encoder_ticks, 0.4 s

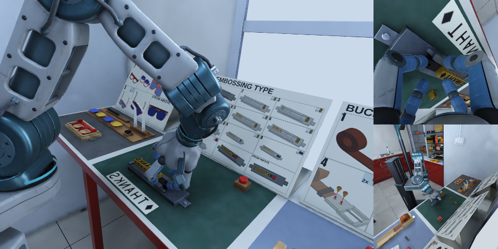R joints 29 57 23 116 -37 54 -102, 364 -329 46, 33 33 -88, 62 63 47, 44, tips 0 -32 157, 31 0 157, 0 31 157, -31 0 157. Torso joints 537. Base. Camera -135 -365 401, 93 -3 -38, 0 -100 7
2377,2692,2305,3369,1622,2664,885,44,0,-32,157,31,0,157,0,31,157,-31,0,157,537,0,0,2048

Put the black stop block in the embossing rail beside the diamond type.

2389,2688,2295,3354,1597,2689,907,43,0,-31,157,30,0,157,0,30,157,-30,0,157,537,0,0,2048
